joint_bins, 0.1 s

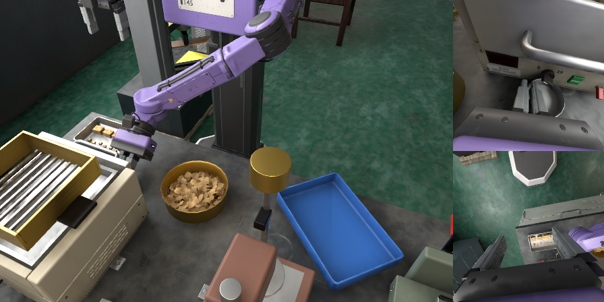R joints 141 39 59 111 97 99 -151, 428 -133 247, 0 0 -100, 0 100 0, 94. L joints 88 14 62 74 8 62 87, 713 52 24, 87 3 -50, 3 -100 0, 8. Torso joints 738. Camera 1101 538 668, -64 -32 -70, -42 91 -3

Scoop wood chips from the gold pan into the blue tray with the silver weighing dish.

128 128 128 128 128 128 128 255 128 128 128 128 128 128 128 0 128
